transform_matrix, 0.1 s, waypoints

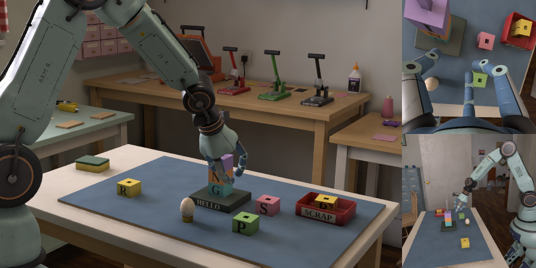R 478 -213 129, 46 -11 -88, -30 -95 -3, 47, tips 0 -63 147, 13 8 147, -13 8 146. Base. Camera -663 -801 586, 83 49 -27, 51 -86 1
matrix: 0.835 -0.296 0.464 0.478 -0.277 -0.954 -0.112 -0.213 0.476 -0.034 -0.879 0.129; gripper: 0.047; thumb: 0.000 -0.063 0.147; index: 0.013 0.008 0.147; middle: -0.013 0.008 0.146
base: 0.000 0.000 0.000

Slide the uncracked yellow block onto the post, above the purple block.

matrix: 0.813 -0.267 0.518 0.450 -0.231 -0.964 -0.133 -0.117 0.535 -0.012 -0.845 0.121; gripper: 0.048
